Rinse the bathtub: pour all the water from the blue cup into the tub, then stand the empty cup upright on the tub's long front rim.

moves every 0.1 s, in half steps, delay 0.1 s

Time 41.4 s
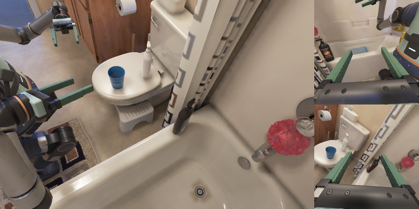C556 R458613338562529573577462449080e430660266 L416654425534508406406499466080e336689470

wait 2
R506502501501500502500
R512506504502498503500
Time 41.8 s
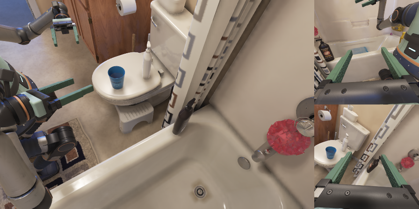C556 R458613338562529573577463449080e430661266 L416654425534508406406499466080e336689470

R521510505503498505500
R528514510506496508500e508522516
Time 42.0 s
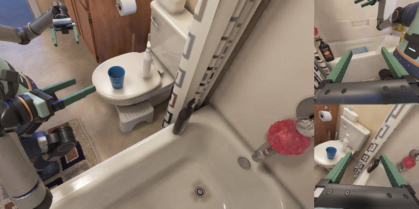C556 R460614338561529574578464449080e430661266 L416654425534508406406499466080e336689470

R535520512505496511500e511524519
R543528517506496513500e506526520
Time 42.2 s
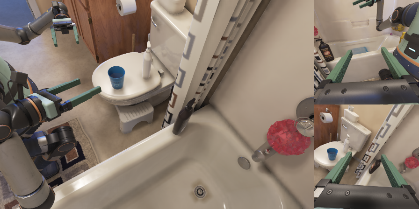C556 R463616340559530575580468450080e430663267 L416654425534508406406499466080e336689470

R549536522507494514500e504532524
R555546530506492515500e508536529
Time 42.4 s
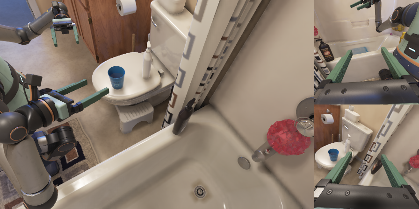C556 R470620342555532578584475451080e431668271 L416654425534508406406499466080e336689470

R555554538506492515500e508538533
R557566548504492517500e507540539
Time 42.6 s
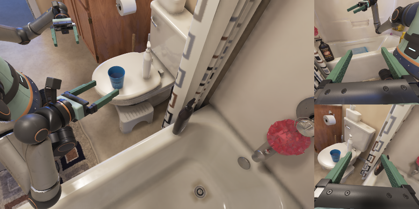C556 R474624345551533579586480453080e432670273 L416654425534508406406499466080e336689470

R555576559502490518500e508540543
R548586571501488516500e507542549
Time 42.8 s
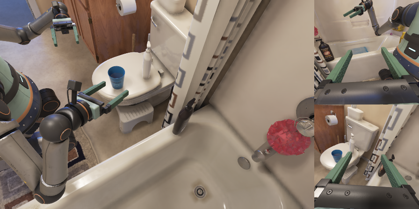C556 R480632351546535581589486456080e433674277 L416654425534508406406499466080e336689470

R540596584499488516500e506542552
R527600593496486515500e506538554
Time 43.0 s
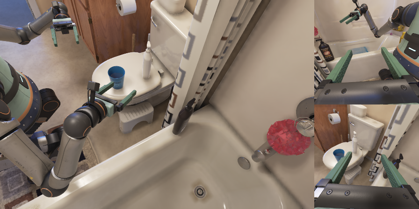C556 R486642360540538584591492460080e434679282 L416654425534508406406499466080e336689470

R514604602493484512500e505536557
R499610612491482508500e502534559
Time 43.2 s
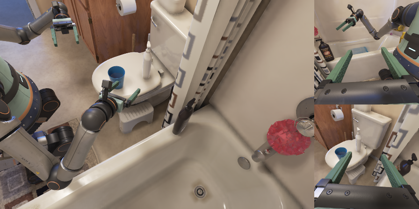C556 R488656373531542585594497467080e435685291 L416654425534508406406499466080e336689470

R484610618490480507500e500532560
R470604615489478505500e500526560
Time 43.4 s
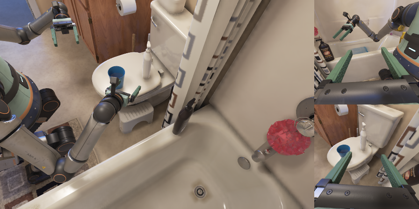C556 R487666383525545586596498473080e435687295 L416654425534508406406499466080e336689470

R457600614488476501500
R446594612489476498500
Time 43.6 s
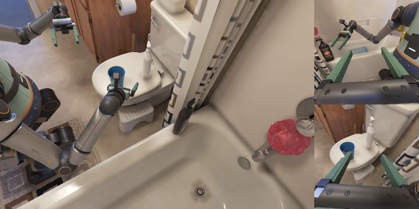C556 R484677396516549585598499482080e435690301 L416654425534508406406499466080e336689470

R439584602488476496500
R437574592488478493500
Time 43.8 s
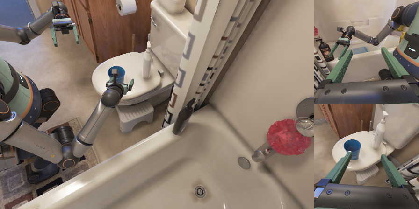C556 R477687408509553584600497491080e434692308 L416654425534508406406499466080e336689470

R433568582490478492500
R436558570490478492500
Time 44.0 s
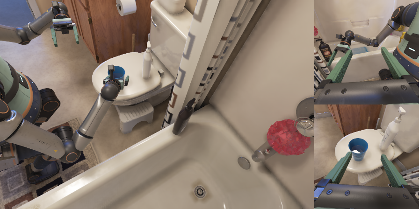C556 R470696418503557582600494500080e434694314 L416654425534508406406499466080e336689470

R443548558492482491500
R449540547493484493500
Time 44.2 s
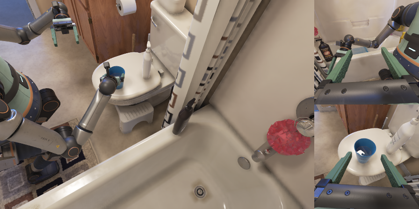C556 R463701425499560580599491508080e433695319 L416654425534508406406499466080e336689470

R459530535495486493500e501500519
R473520524497490495500
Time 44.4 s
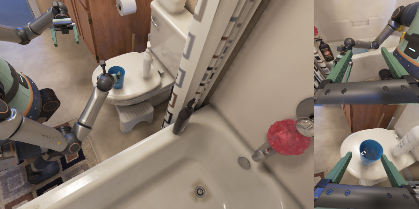C556 R457706431495562578598488515080e433695323 L416654425534508406406499466080e336689470

R483512514
R492504506
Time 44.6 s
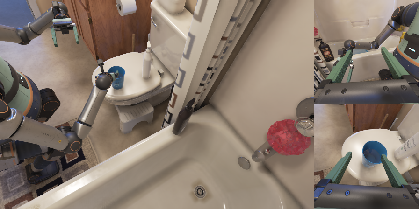C556 R455708432494563578598487518080e433695324 L416654425534508406406499466080e336689470

R497502499500500500500
hold
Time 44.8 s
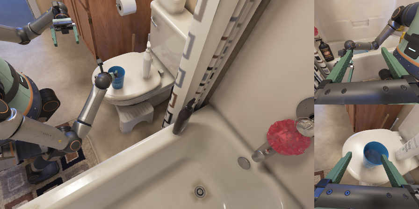C556 R455708432494563578598487518080e432695324 L416654425534508406406499466080e336689470

hold
R500508507500500500460
R499518516
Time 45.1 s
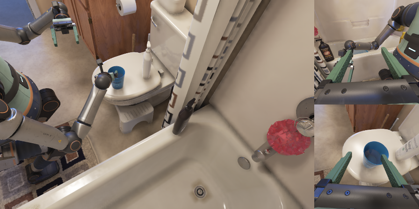C556 R455708432494563578598487518080e432696324 L416654425534508406406499466080e336689470

R497528524
R495536532
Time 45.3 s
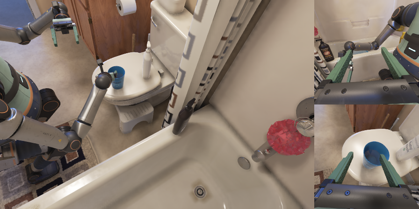C556 R454711435494563578598487518063e431696326 L416654425534508406406499466080e336689470

R494540538
R495540539
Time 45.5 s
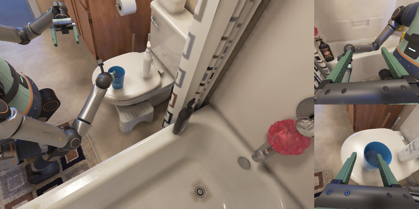C556 R454714437494563578598487518050e431696328 L416654425534508406406499466080e336689470

R498538536
R497532531
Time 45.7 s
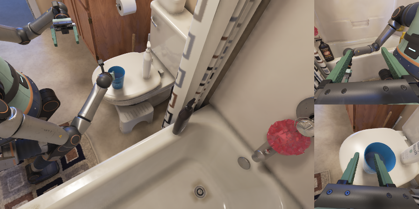C556 R453719442494563578598487518040e430697331 L416654425534508406406499466080e336689470

R497524524
R497516517
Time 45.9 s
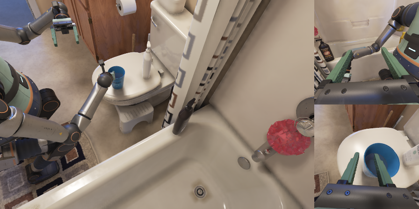C556 R453722445494563578598487518040e429697334 L416654425534508406406499466080e336689470

R498508508
hold
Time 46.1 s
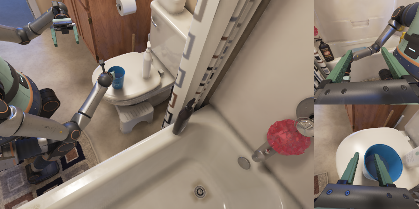C556 R453724447494563578598487518040e428697336 L416654425534508406406499466080e336689470

hold
hold
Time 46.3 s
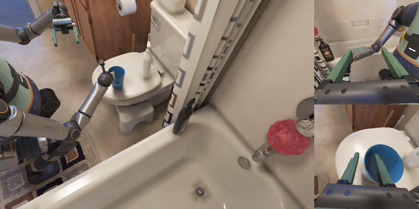C556 R453724448494562578598487518040e428697336 L416654425534508406406499466080e336689470

R500502500500500500460
hold
hold
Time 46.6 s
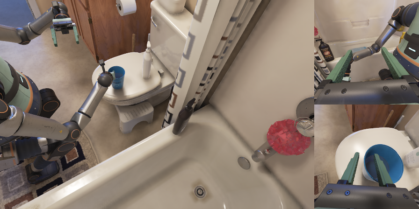C556 R453724448494562578598487518035e428697336 L416654425534508406406499466080e336689470

hold
hold
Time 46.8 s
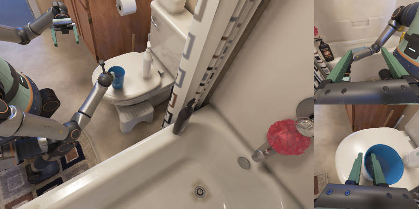C556 R453725448494562578598487518017e428697336 L416654425534508406406499466080e336689470

hold
hold
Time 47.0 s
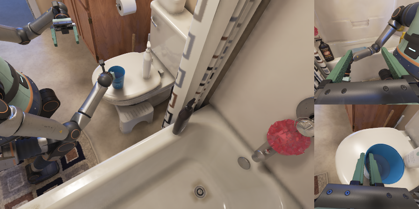C556 R453725448494563578598487518010e428697336 L416654425534508406406499466080e336689470

hold
R500494500
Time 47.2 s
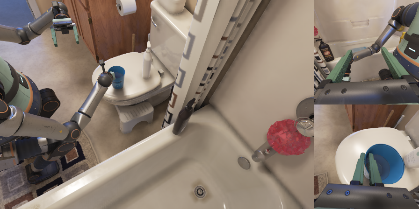C556 R453725448494563578598487518010e428697336 L416654425534508406406499466080e336689470

R502484499
R502468499
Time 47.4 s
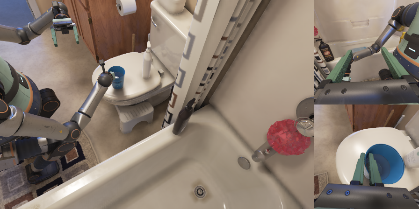C556 R453724447494563577598488518010e428697336 L416654425534508406406499466080e336689470

R502452496
R505442489
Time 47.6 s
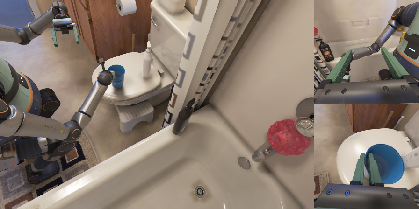C556 R453720447494563578598488518010e429696336 L416654425534508406406499466080e336689470

R508438483
R509446477e513492491
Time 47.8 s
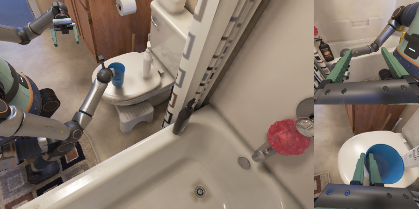C556 R453714446494563578598488518010e431695336 L416654425534508406406499466080e336689470

R509460477
R506478484
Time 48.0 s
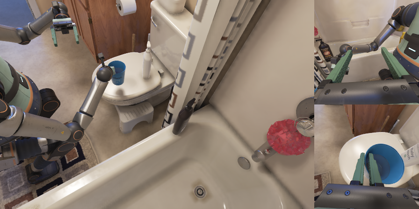C556 R454709443494563578598487518010e432694334 L416654425534508406406499466080e336689470

R503488493
hold
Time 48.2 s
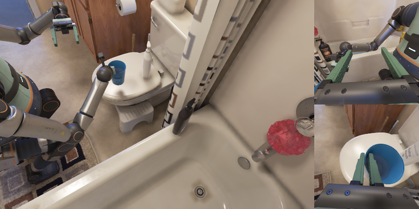C556 R455707442494563578598488518010e433693333 L416654425534508406406499466080e336689470

R500498500
hold
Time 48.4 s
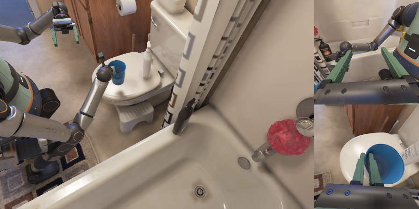C556 R455707442494563578598487518010e433693333 L416654425534508406406499466080e336689470

R505494494
R513486484501504497500
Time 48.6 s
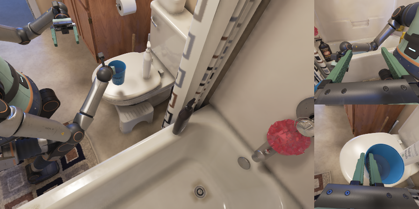C556 R455707442494563578598488518010e433693333 L416654425534508406406499466080e336689470

R525476469501508497500
R533468456499514498500
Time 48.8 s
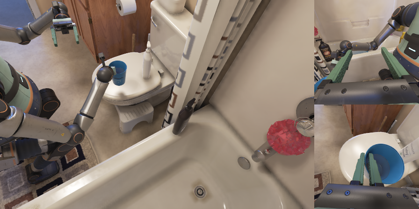C556 R457705439496563578598487516010e434693332 L416654425534508406406499466080e336689470

R547462441500518500500
R557460427502522499500e508496451
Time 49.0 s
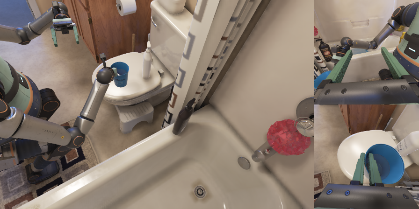C556 R461701434501563578599487510010e435693328 L416654425534508406406499466080e336689470

R568460412502526499500e507496442
R572464403500530500500e505492436
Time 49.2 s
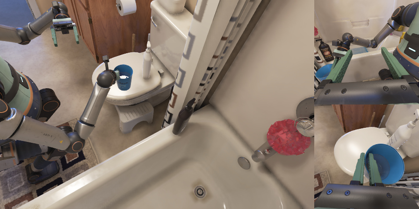C556 R470696422510563577599487498010e437692320 L416654425534508406406499466080e336689470

R574468399500530500500e504488434
R574474399501530497500e501488434
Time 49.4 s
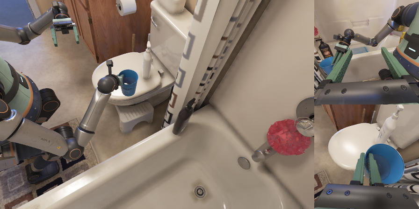C556 R478692411518563576598488487010e437691312 L416654425534508406406499466080e336689470

R573480397499530498500e498488436
R572482393500530500500e493486437
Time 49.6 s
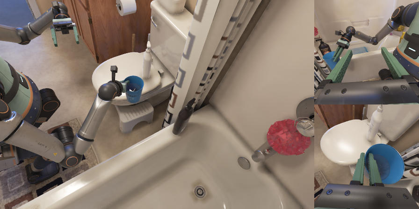C556 R484691403525563574597487478010e437690308 L416654425534508406406499466080e336689470

R571484391500528500500e490484439
R573488390499530498500
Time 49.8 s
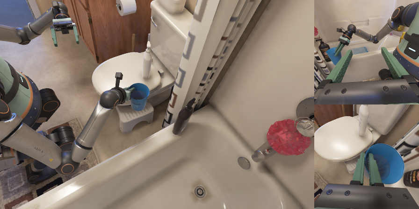C556 R492689391532563571594488468010e436689302 L416654425534508406406499466080e336689470

R570492389499530498500
R567496389500530500500
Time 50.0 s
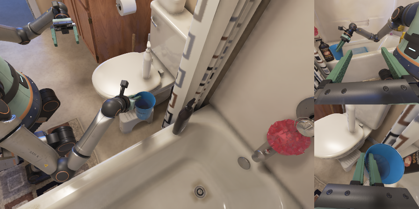C556 R501688376542563565588488455010e434686292 L416654425534508406406499466080e336689470

R568498386500530500500e482490456
R565502386499530498500e481492465
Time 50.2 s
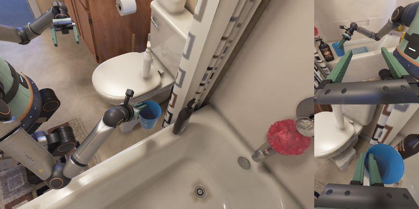C556 R509688364549563560583488445010e432685287 L416654425534508406406499466080e336689470

R562504385499532498500e482492466
R560506386499532498500e485492471
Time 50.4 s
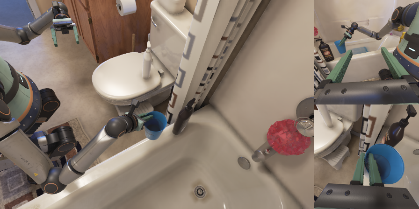C556 R514688354554563556578488438010e431684285 L416654425534508406406499466080e336689470

R558508383500532500500e486492476
R554510383500532500500e486492480
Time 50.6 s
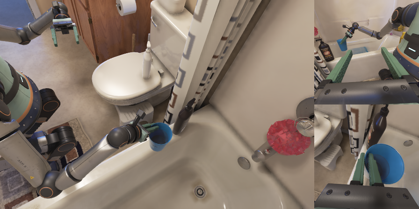C556 R521689341561563549570488429010e429683282 L416654425534508406406499466080e336689470

R551512380503534501500e487496485
R548514382510536500500e489502491
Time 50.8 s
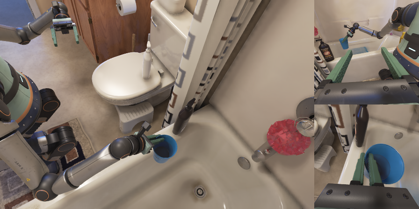C556 R527690328566563542560489421010e428683279 L416654425534508406406499466080e336689470

R543516389515536504500e492504496
R535518399518534505500
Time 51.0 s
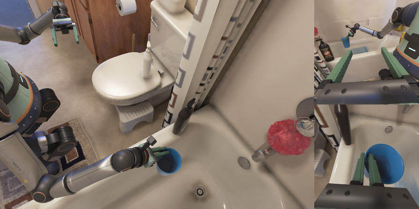C556 R532692315571561536549494413010e426683278 L416654425534508406406499466080e336689470

R527514416518528505500
R518512434516524506500
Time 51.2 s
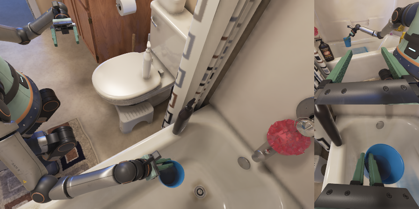C556 R536694304573560531538501408010e426683278 L416654425534508406406499466080e336689470

R513506452512518504500
R509504467508512502500
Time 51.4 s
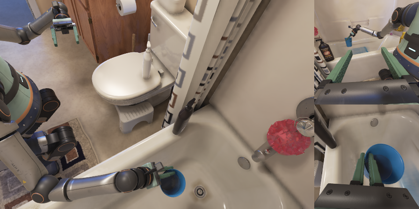C556 R538696298574560529530508405010e426683278 L416654425534508406406499466080e336689470

R505502482506508501500
R502500492
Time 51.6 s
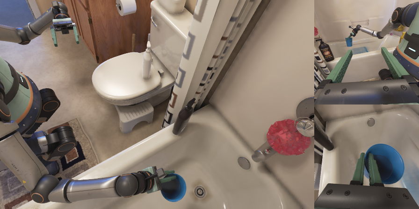C556 R539696295575560528527511404010e426683278 L416654425534508406406499466080e336689470

hold
hold
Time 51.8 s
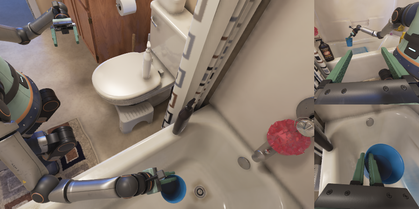C556 R539696294575560528526512404010e426683278 L416654425534508406406499466080e336689470

hold
R498496501498500501500
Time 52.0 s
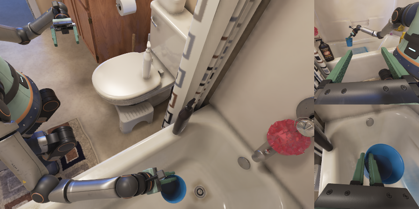C556 R539696294575560528526512404010e426683278 L416654425534508406406499466080e336689470

R498498501504502502500
R501498502516504501500
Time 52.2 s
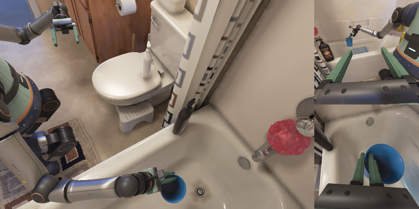C556 R539696294575560528525513404010e426683278 L416654425534508406406499466080e336689470

R501502502527506504500
R501504502534508504500
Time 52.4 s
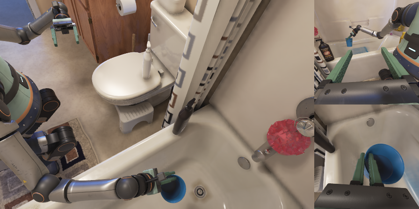C556 R539696295575559531524520405010e426683279 L416654425534508406406499466080e336689470

R501504502537510504500
R501502502537510504500e502514521
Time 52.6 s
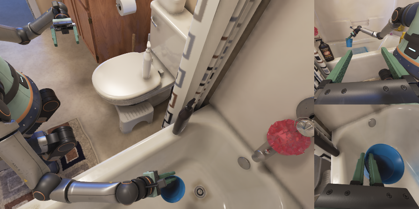C556 R539697295575555536520533408010e426684280 L416654425534508406406499466080e336689470

R500502500535510505500
R500504500532508505500
